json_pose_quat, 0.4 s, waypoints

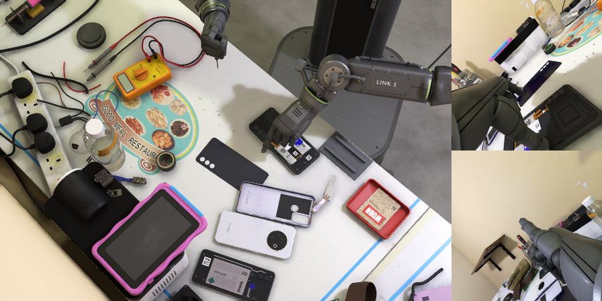R 386 -187 226, 42 90 11, 89 -43 15, 0, tips 59 78 67, 19 36 49, 5 34 43, -10 34 39, -23 30 41. L 455 -61 31, 23 -12 -97, -86 45 -26, 55, tips 13 5 104, 13 -89 104, 5 -36 63, -8 -33 56, -18 -33 50. Base. Camera 1045 67 1380, -36 -16 -92, -34 94 -3
{"right": {"position": [0.386, -0.187, 0.226], "rotation": [0.353, -0.534, -0.399, -0.656], "gripper": 0.000, "thumb": [0.059, 0.078, 0.067], "index": [0.019, 0.036, 0.049], "middle": [0.005, 0.034, 0.043], "ring": [-0.010, 0.034, 0.039], "little": [-0.023, 0.030, 0.041]}, "left": {"position": [0.455, -0.061, 0.031], "rotation": [0.067, -0.513, 0.849, -0.111], "gripper": 0.055, "thumb": [0.013, 0.005, 0.104], "index": [0.013, -0.089, 0.104], "middle": [0.005, -0.036, 0.063], "ring": [-0.008, -0.033, 0.056], "little": [-0.018, -0.033, 0.050]}, "base": [0.000, 0.000, 0.000]}

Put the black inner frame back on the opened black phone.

{"right": {"position": [0.393, -0.191, 0.221], "rotation": [0.351, -0.536, -0.397, -0.657], "thumb": [0.054, 0.081, 0.067], "index": [0.019, 0.037, 0.047], "middle": [0.005, 0.037, 0.044], "ring": [-0.010, 0.035, 0.039], "little": [-0.024, 0.031, 0.040]}, "left": {"position": [0.459, -0.070, 0.029], "rotation": [0.063, -0.487, 0.864, -0.111], "gripper": 0.050, "thumb": [0.013, 0.000, 0.104], "index": [0.013, -0.082, 0.105], "little": [-0.017, -0.033, 0.050]}}
